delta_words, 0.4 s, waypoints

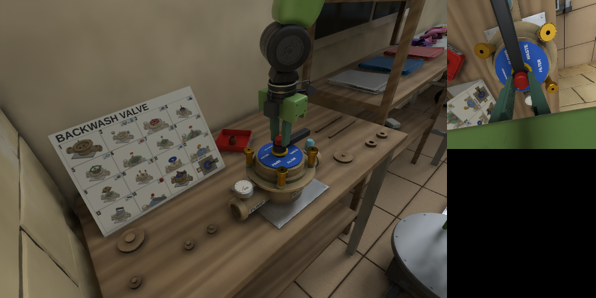R 112 358 518, 0 100 0, 60 0 -80, 25. Base. Camera 529, -6 57 82, 99 11 0

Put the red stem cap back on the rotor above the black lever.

R down 1 tipaway 0 open 10 B500500500
